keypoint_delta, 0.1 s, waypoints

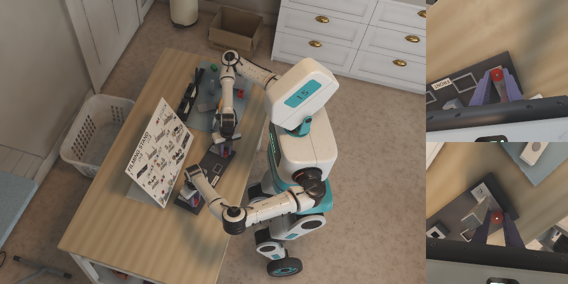R 88 1748 1117, 0 100 0, 94 0 33, 28. L -55 1747 853, 0 100 0, -67 0 -74, 28. Base. Camera 1780, 1 83 56, 100 -2 0

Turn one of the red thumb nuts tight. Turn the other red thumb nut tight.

R500500500525500511474500488 L500500500518500522482500478 B499500500
